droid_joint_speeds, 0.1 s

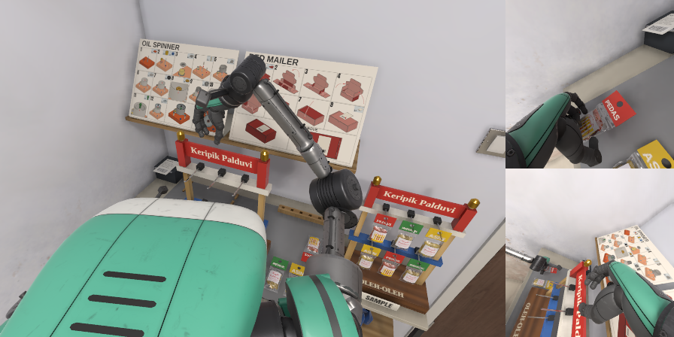R joints 105 26 -47 89 80 -99 19, 479 -47 505, 12 3 -99, 75 65 11, 34, tips 15 23 125, 24 72 125, 7 71 125, -10 41 66, -22 39 60. L joints 50 34 -50 91 17 -94 101, 590 223 52, 17 -14 -97, -50 -86 4, 30, tips 15 -16 108, 16 -78 110, 6 -44 66, -10 -42 58, -22 -41 53. Torso joints 290. Base. Camera -133 -67 841, 80 -12 -59, -13 -99 3

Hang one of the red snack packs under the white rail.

[0.00, 0.01, 0.00, 0.02, 0.00, 0.00, 0.01, 0.65, 0.000, 0.000, 0.000, 0.000, 0.000, 0.000, 0.000, 0.000, 0.000, 0.000, 0.000, 0.000, 0.000, 0.000, 0.000, -0.52, 0.28, 0.15, 0.75, -0.29, 0.25, 0.72, 0.84, 0.000, 0.000, 0.000, 0.000, 0.000, 0.000, 0.000, 0.000, 0.000, 0.000, 0.000, 0.000, 0.000, 0.000, 0.000, 0.001, 0.000, 0.000, 0.00]
